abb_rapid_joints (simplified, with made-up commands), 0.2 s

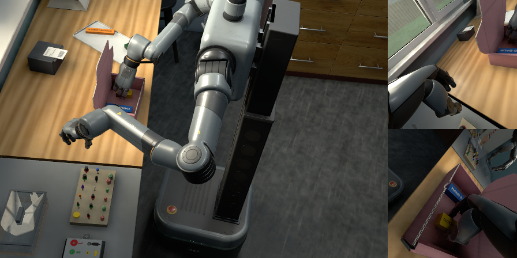R joints 28 50 -66 123 35 -56 -14, 430 -46 787, 26 -20 -94, 9 98 -18, 13, tips 16 24 124, 25 64 125, 6 44 71, -13 41 63. L joints -15 80 -6 127 68 -42 11, 466 319 883, -3 -8 -100, -90 43 0, 39, tips 16 -19 124, 26 -74 125, 6 -74 125, -15 -75 121. Torso joints 658. Base. Camera 29 1249 2095, 5 -67 -74, -98 -19 11
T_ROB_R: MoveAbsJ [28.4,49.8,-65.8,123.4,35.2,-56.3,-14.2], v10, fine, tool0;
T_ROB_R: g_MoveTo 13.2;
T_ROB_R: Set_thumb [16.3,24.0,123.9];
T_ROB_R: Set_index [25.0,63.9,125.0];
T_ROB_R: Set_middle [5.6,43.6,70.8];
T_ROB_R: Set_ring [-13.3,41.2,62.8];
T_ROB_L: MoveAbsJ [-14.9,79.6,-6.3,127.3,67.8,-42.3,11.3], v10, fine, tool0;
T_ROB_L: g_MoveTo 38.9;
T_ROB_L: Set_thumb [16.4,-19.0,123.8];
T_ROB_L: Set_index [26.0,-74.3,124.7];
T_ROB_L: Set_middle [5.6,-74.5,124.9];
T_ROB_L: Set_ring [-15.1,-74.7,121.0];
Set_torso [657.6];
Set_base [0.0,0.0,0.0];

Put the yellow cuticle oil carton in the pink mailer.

T_ROB_R: MoveAbsJ [28.3,49.8,-65.8,123.4,35.3,-56.2,-14.2], v10, fine, tool0;
T_ROB_R: g_MoveTo 0.0;
T_ROB_R: Set_thumb [17.3,26.0,123.9];
T_ROB_R: Set_index [25.0,61.9,125.0];
T_ROB_R: Set_middle [5.6,43.6,71.5];
T_ROB_R: Set_ring [-13.2,41.3,62.7];
T_ROB_L: g_MoveTo 39.0;
T_ROB_L: Set_thumb [16.5,-19.0,123.9];
T_ROB_L: Set_index [25.7,-74.3,124.6];
T_ROB_L: Set_middle [5.6,-74.5,125.1];
T_ROB_L: Set_ring [-15.3,-74.6,121.3];
Set_base [0.1,0.0,0.0];
